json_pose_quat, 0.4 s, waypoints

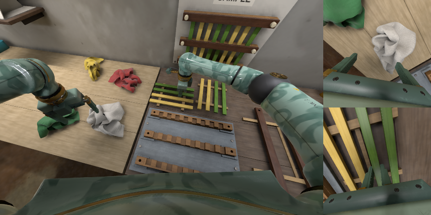R 570 -129 22, 1 0 -100, 97 -25 1, 19. L 376 323 128, 0 0 -100, 39 -92 0, 110. Base. Camera 152 -2 519, 54 -2 -84, -3 -100 0
{"right": {"position": [0.570, -0.129, 0.022], "rotation": [0.003, 0.791, 0.611, 0.004], "gripper": 0.019}, "left": {"position": [0.376, 0.323, 0.128], "rotation": [0.001, -0.980, -0.200, -0.001], "gripper": 0.110}, "base": [0.000, 0.000, 0.000]}

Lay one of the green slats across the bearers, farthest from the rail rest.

{"right": {"position": [0.552, -0.117, 0.076], "rotation": [0.003, 0.751, 0.660, 0.005], "gripper": 0.000}, "left": {"position": [0.376, 0.323, 0.127], "rotation": [0.002, -0.981, -0.195, 0.001]}, "base": [0.000, 0.000, 0.001]}
